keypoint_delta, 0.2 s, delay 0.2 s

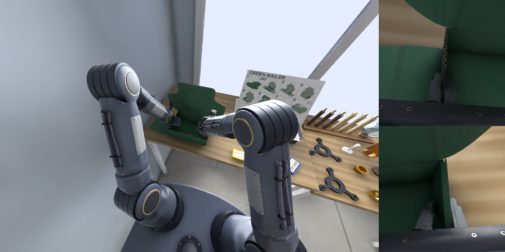R 115 634 458, 16 85 50, 95 1 -32, 26. L -93 649 530, 16 87 46, 95 0 -32, 3. Base. Camera 1447, 0 79 62, 100 0 0

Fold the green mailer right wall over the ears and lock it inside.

R507496499506500498497499501 L499514498496501501504501498 B500500500
